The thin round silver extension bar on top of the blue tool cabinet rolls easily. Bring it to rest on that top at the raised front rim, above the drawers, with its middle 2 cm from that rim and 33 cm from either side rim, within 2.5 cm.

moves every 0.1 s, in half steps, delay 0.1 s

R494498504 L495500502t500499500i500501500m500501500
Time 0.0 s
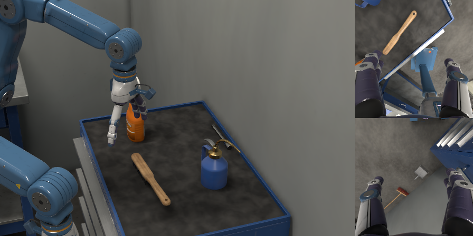C531 R443728465500600500545500589126t500425646i512574647m488574647e367652503 L468704579500600500455500411126t500575645i512426647m488426647e392630617

L501500507501502498500t500488500i500512500m500512500
L509506515502504496500
R495500502 L519514527503508497500t500489500i500511500m500511500
L529520540504512495500t500493499i500511499m500511499
L537524552506514492500t500494500i500511500m500511500
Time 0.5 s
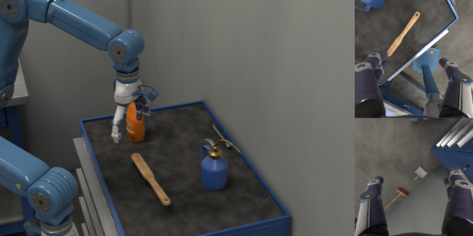C531 R443727465500600500545500589126t500425646i512574647m488574647e367652503 L472706582502600502451502413107t500562646i512439647m488439647e393631618

L541528558508516490500t500494500i500511500m500511500
L545530564508518490500t500494500i500512500m500512500
L547532565508518490500t500493500i500512500m500512500
L547530565509518489500t500492500i500512500m500512500
L547530565509518489500t500491500i500512500m500512500
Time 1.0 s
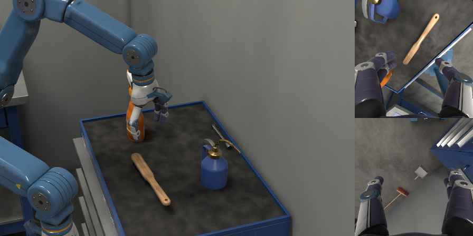C531 R443727465500600500545500589126t500425646i512574647m488574647e367652503 L484714597510599507439511421080t500553646i512456647m488456647e401633628

L545530564509518489500t500491500i500512500m500512500
L546530567509518489500t500491500i500512500m500512500
L546530567511518489500t500491500i500512500m500512500
L546532567511518489500t500489500i500512500m500512500
L546532567509518489500t500488500i500510500m500510500
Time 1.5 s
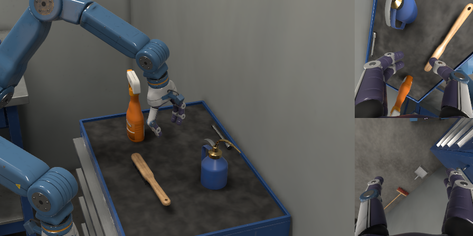C531 R443727465500600500545500589126t500425646i512574647m488574647e367652503 L497723613519597511428522434049t500540646i512473647m488473647e409639638

L544532566508518490500t500488500i500505500m500505500
L544532566508518490500t500488500i500504500m500504500
L544532566509518489500t500493500i500501500m500501500
L544534566509518489500t500492498i500508498m500508498
L543536563511516489500t500495500i500501500m500501500
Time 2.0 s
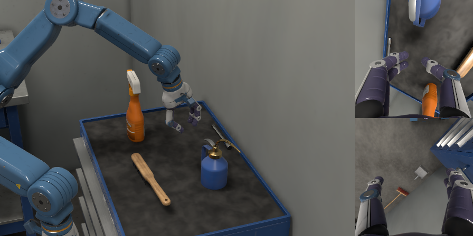C531 R443727465500600500545500589126t500425646i512574647m488574647e367652503 L511732629530595513421532448026t500524646i512481647m488481647e416647648

L541538563510516491500t500491497i500506498m500506498
L541540563508518490500t500485494i500510496m500510496
L542540561509518489500t500500501i500498501m500498501
L540542560509516489500
L539544557508514490500
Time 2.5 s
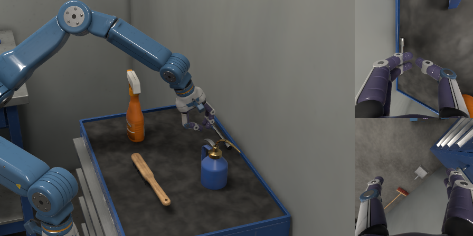C531 R443727465500600500545500589126t500425646i512574647m488574647e367652503 L524743643539591515417542464009t500514643i512488645m488488645e423656655

L537542552507512494500i500496501m500496501
L530536543504506495500t500501500
L522530535
L514522528501500498500
L507514520
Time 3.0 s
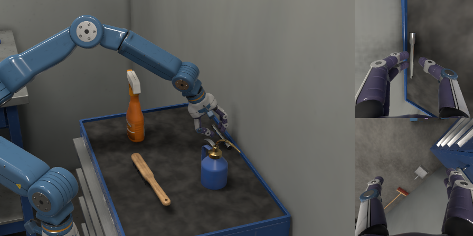C531 R443727465500600500545500589126t500425646i512574647m488574647e367652503 L534753654544589515416546472020t500519646i512482647m488482647e430667656

L498508514
hold
hold
hold
L489496506
Lt500499500i500502500m500502500
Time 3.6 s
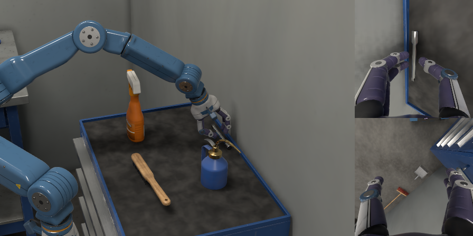C531 R443727465500600500545500589126t500425646i512574647m488574647e367652503 L536755655544589514416546472020t500519646i512482647m488482647e432670655

L491500507t500497499i500503499m500503499
L492506508t500493498i500505498m500505498
L494512508t500497499i500502499m500502499
L496516509503500499500t500501501i500499501m500499501
L496516509
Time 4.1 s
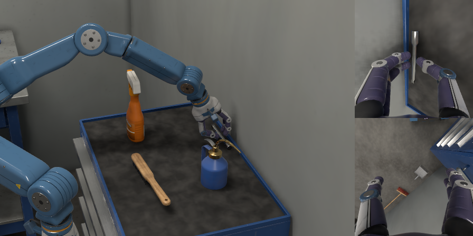C531 R443727465500600500545500589126t500425646i512574647m488574647e367652503 L537757656544589514416546472012t500514644i512486646m488486646e433672654

L496514509i500499501m500499501
L494508508
L491504507
L488506508
L490508509
